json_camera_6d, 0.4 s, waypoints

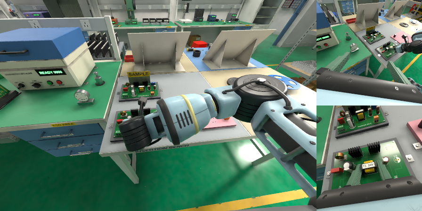R -73 68 477, -8 0 100, 99 -8 8, 44. L -423 -9 196, 44 -16 88, 81 50 -32, 110. Base. Head -3 45. Camera 419, 0 -70 -71
{"right": {"position": [-0.073, 0.068, 0.477], "rotation": [-0.084, -0.996, -0.010, 0.993, -0.084, 0.078], "gripper": 0.044}, "left": {"position": [-0.423, -0.009, 0.196], "rotation": [0.393, -0.851, -0.348, 0.806, 0.501, -0.315], "gripper": 0.110}, "base": [0.000, 0.000, 0.000], "head": [-0.057, 0.790]}

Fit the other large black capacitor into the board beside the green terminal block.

{"right": {"position": [-0.056, 0.022, 0.452], "rotation": [-0.188, -0.982, -0.017, 0.965, -0.188, 0.182], "gripper": 0.044}, "left": {"position": [-0.423, -0.009, 0.196], "rotation": [0.394, -0.851, -0.348, 0.806, 0.502, -0.315], "gripper": 0.110}, "base": [0.000, 0.000, 0.000], "head": [-0.054, 0.790]}
